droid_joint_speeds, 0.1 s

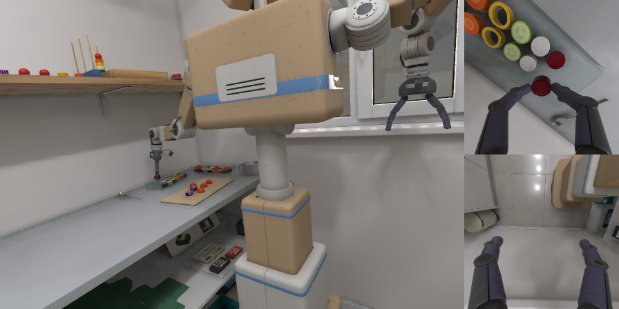R joints -31 128 14 139 -51 5 66, 248 -381 262, 0 0 -100, 0 100 0, 126, tips 0 -74 146, 0 74 147. L joints 7 33 71 58 21 -83 -43, 93 766 68, -6 17 -98, -61 -78 -10, 30, tips 0 23 146, 0 -24 147. Torso joints 691. Base. Camera -714 -370 381, 79 59 -18, 58 -81 -12

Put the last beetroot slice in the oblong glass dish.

[0.00, 0.00, 0.00, 0.00, 0.00, 0.00, 0.00, 0.00, 0.000, 0.000, 0.000, 0.000, 0.000, 0.000, 0.09, 0.03, 0.15, -0.52, -0.17, 0.50, 0.05, 0.88, 0.000, 0.000, 0.000, 0.000, 0.000, 0.000, 0.000, 0.000, 0.000, 0.00]
